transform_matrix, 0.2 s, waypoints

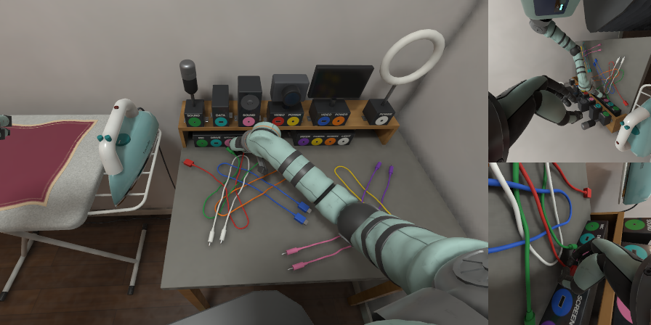R 605 -213 16, 42 -44 -80, 57 81 -14, 0, tips 17 30 90, 17 43 92, 6 38 53. L 406 190 407, 64 -31 -70, 44 90 0, 20, tips 13 -23 105, 18 -55 105, 4 -56 105. Base. Head -19 46. Camera 120 -25 606, 57 -22 -79, -32 -95 3
right matrix: -0.707 0.570 0.420 0.605 0.393 0.809 -0.437 -0.213 -0.589 -0.144 -0.795 0.016; gripper: 0.000; thumb: 0.017 0.030 0.090; index: 0.017 0.043 0.092; middle: 0.006 0.038 0.053
left matrix: -0.633 0.438 0.638 0.406 0.306 0.899 -0.314 0.190 -0.711 -0.004 -0.703 0.407; gripper: 0.020; thumb: 0.013 -0.023 0.105; index: 0.018 -0.055 0.105; middle: 0.004 -0.056 0.105
base: 0.000 0.000 0.000
head: -0.332 0.811

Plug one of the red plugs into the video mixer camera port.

right matrix: -0.708 0.569 0.419 0.608 0.392 0.809 -0.438 -0.214 -0.588 -0.146 -0.796 0.016; thumb: 0.016 0.035 0.088; index: 0.018 0.038 0.088
left matrix: -0.634 0.439 0.636 0.406 0.306 0.898 -0.315 0.190 -0.710 -0.005 -0.704 0.407; index: 0.018 -0.056 0.106
base: 0.000 -0.001 0.000
